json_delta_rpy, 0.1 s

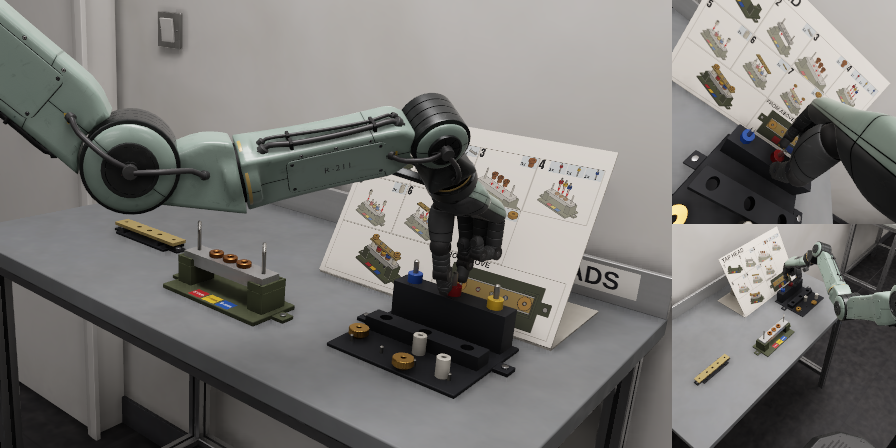R 755 -303 90, 6 1 -100, 99 12 6, 16, tips 20 30 149, 21 79 150, 8 52 89, -13 49 79. Camera -70 -858 453, 69 66 -29, 71 -71 6

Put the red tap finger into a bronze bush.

{"arm": {"position": {"x": 0.3, "y": 0.1, "z": -2.7}, "grip": 0.08, "index": {"index_x": 0.5, "index_y": -1.5, "index_z": 0.0}}}
